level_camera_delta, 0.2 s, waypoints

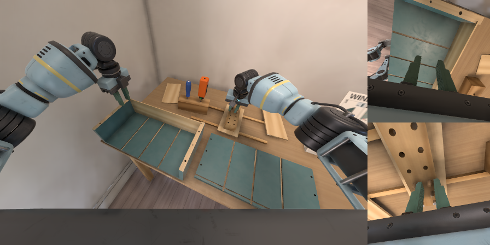R 280 486 505, 7 99 15, -91 0 41, 21. L -259 346 419, 0 100 1, 35 0 94, 30. Base. Head 0 50. Camera 565, 0 77 64, 100 0 0

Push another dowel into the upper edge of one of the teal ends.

R501506500500500500500
